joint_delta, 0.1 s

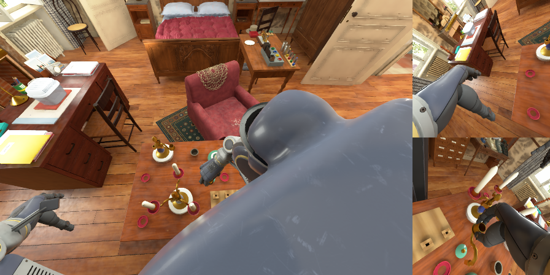R joints 2 -31 24 119 49 -96 -99, 196 -193 209, 0 1 -100, 21 98 1, 18, tips 14 31 124, 24 63 125, 6 65 125, -10 42 56, -22 42 51. L joints 35 16 -26 126 12 -103 -1, 421 240 386, 0 0 -100, -100 0 0, 96, tips 15 12 123, 21 -106 124, 4 -106 125, -13 -107 122, -28 -104 102. Torso joints 803. Base. Head -45 57. Camera 81 -49 871, 38 -38 -84, -71 -71 0

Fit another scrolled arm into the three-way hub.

R518543481517482514606485t503528489i498485495m500486494r500500500l500500500 B500500500
